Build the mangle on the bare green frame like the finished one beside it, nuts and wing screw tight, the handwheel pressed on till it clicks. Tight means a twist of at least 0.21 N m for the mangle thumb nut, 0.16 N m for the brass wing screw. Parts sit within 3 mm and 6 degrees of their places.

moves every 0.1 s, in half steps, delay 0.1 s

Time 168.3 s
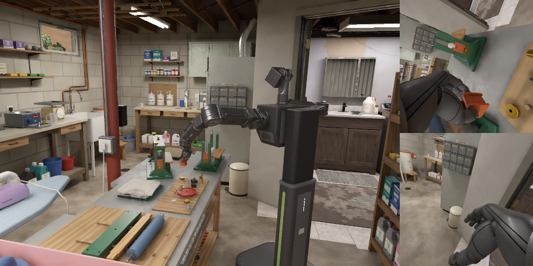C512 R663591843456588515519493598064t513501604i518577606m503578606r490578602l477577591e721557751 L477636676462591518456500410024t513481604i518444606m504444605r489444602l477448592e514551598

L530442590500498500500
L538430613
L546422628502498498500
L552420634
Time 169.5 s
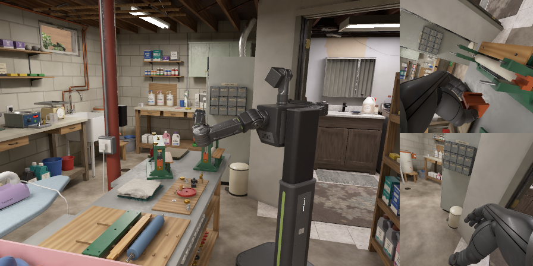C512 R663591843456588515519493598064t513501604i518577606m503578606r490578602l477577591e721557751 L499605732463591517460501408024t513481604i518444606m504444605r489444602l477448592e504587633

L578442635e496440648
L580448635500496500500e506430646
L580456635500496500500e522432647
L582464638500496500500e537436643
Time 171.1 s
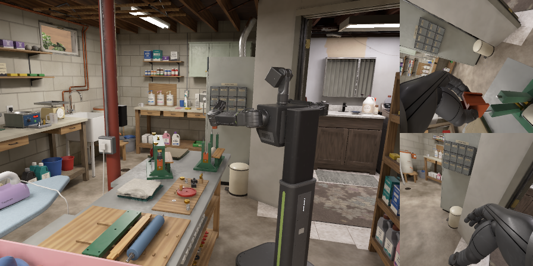C512 R664591843456588515519493598064t513501604i518577606m503578606r490578602l477577591e722557750 L534598799460591510470497405024t513481604i518444606m504444605r489444602l477448592e526570701

L500500496
L500502496
L498512496500498496500
L499524494501496494500
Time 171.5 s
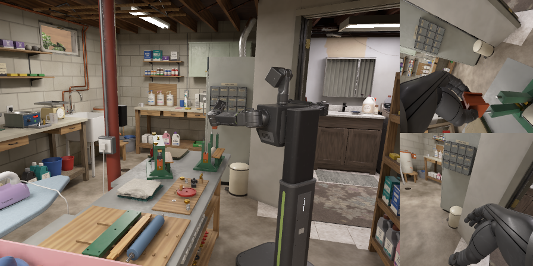C512 R664591843456588515519493598064t513501604i518577606m503578606r490578602l477577591e722557750 L534598799460591510470497405024t513481604i518444606m504444605r489444602l477448592e526570701

L499536494501496494500
L498544496m499506498r501503499
L498544496500498498500
L498542496
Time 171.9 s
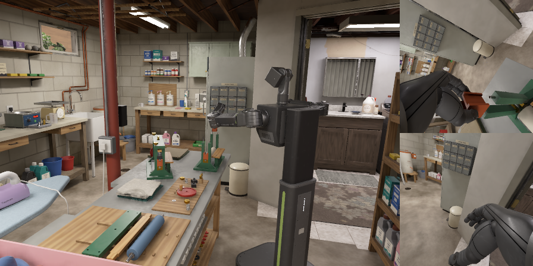C512 R664591843456588515519493598064t513501604i518577606m503578606r490578602l477577591e722557750 L534604799463592509471498404024t513481604i518444606m503444605r489444602l477448592e526573700

L500538496
L500534496
L500530496
L498526496
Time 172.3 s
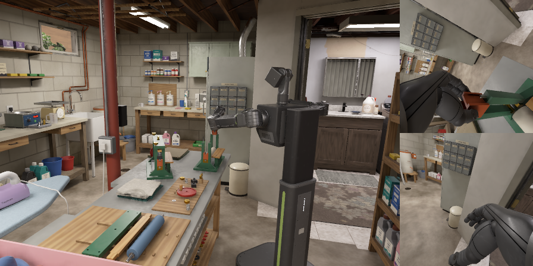C512 R664591843456588515519493598064t513501604i518577606m503578606r490578602l477577591e722557750 L534610798463593509472498404024t513481604i518444606m503444605r490444602l477448592e527576700

hold
L500508496
L500502496
hold
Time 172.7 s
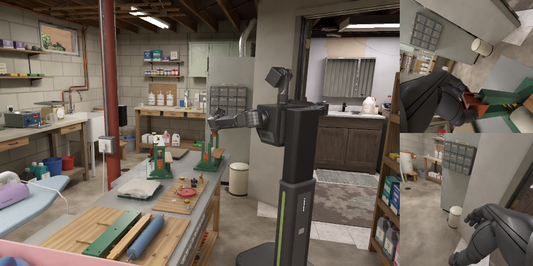C512 R664591843456588515519493598064t513501604i518577606m503578606r490578602l477577591e722557750 L534613798463593509472498404024t513481604i518444606m503444605r490444602l477448592e527578699

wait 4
L498498496
hold
hold
L501502494504500515500
L503506494509500529500
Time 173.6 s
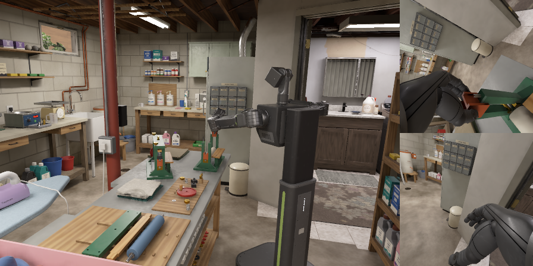C512 R664591843456588515519493598064t513501604i518577606m503578606r490578602l477577591e722557750 L534613798463592509472498404024t513481604i518444606m503444605r490444602l477448592e527578699

L505510494512500541500
L505512494513502546500e502504502
L505512494513502546500m501506497r500502500
L502512496513502548500
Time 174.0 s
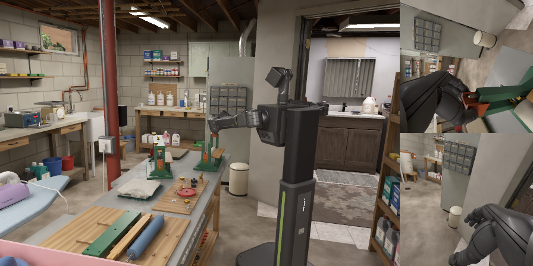C512 R664591843456588515519493598064t513501604i518577606m503578606r490578602l477577591e722557750 L534615798444581515472498404024t513481604i518444606m503444605r490444602l477448592e526579699

L502514496513500548500
L502516496515500548500
L503516494515502546500r500504499
L503516494513502546500
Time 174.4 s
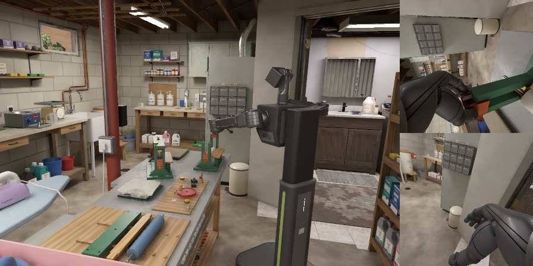C512 R664591843456588515519493598064t513501604i518577606m503578606r490578602l477577591e722557750 L534617798425563520472498404023t513480604i518444606m504445604r490444602l477448592e527581699

L503522494512502541500
L502532496510500533500
L500546496506500521500
L498558496503500510500
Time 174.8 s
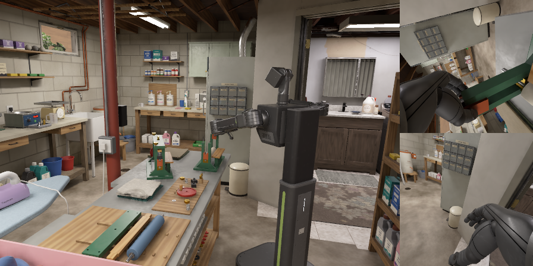C512 R664591843456588515519493598064t513501604i518577606m503578606r490578602l477577591e722557750 L534620798413544525472498404023t513480604i518444606m504445604r490447602l477448592e530585700

L498568498
L498570498t502479493i498513496m500504498r500502500e524530505
L498570498e526528505
L498566496e525526507
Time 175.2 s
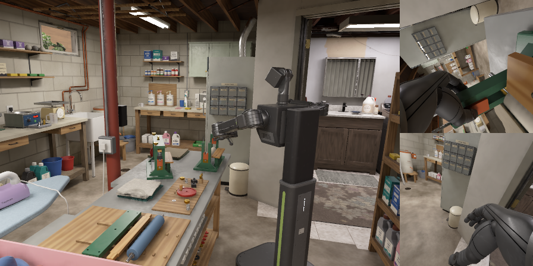C512 R664591843456588515519493598064t513501604i518577606m503578606r490578602l477577591e722557750 L534630798412541525472498404023t513480604i517444606m504445604r490448602l477448592e533590700

L498554498
L498540498m500504499r500502500
L498522498
hold
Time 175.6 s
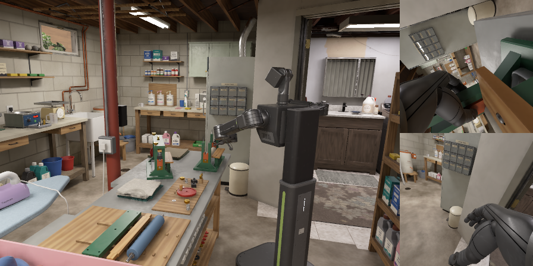C512 R664591843456588515519493598064t513501604i518577606m503578606r490578602l477577591e722557750 L534639798412541525472498404023t513479604i516443606m503445604r490450602l477448592e536594700

hold
Lt502480494r500501500
hold
hold
L498498498
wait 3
L498500498t501488497i501508498m500502499
